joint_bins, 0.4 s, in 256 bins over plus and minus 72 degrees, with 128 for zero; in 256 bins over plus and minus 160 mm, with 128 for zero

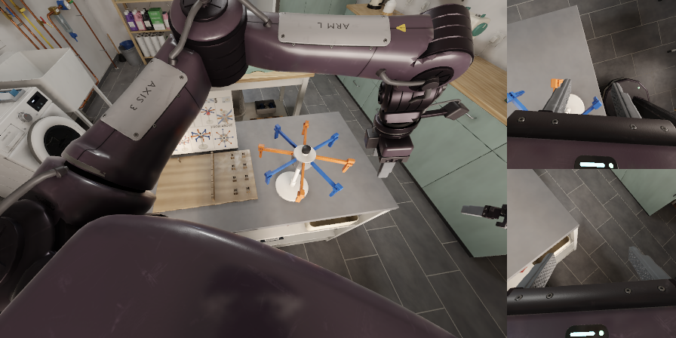R joints 27 119 -32 129 -52 -9 123, 430 -467 1224, 51 -23 -83, -12 -97 20, 110. L joints 110 -5 -97 73 -66 20 96, 479 -193 1245, 6 -34 -94, -99 -17 0, 60. Torso joints 913. Base. Head 22 57. Camera 120 22 1611, 50 20 -84, 37 -93 0

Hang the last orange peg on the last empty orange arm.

done
